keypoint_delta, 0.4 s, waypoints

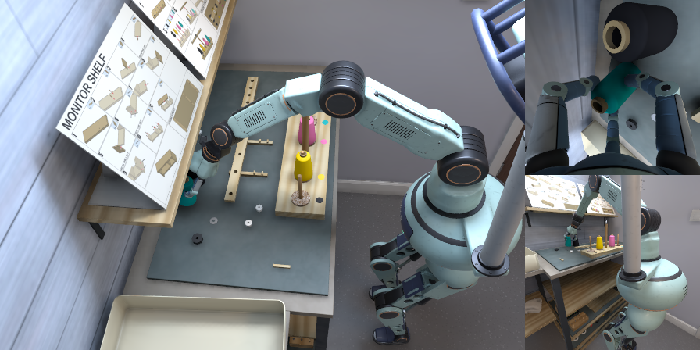R -317 1097 828, -61 79 -7, 74 54 -41, 45, tips 0 -29 145, 26 13 145, -28 18 146. Base. Camera 2053, -6 79 61, 100 8 0

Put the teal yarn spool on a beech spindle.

R571466530514510493493493505t500512495i483495494m520486491 B500500500
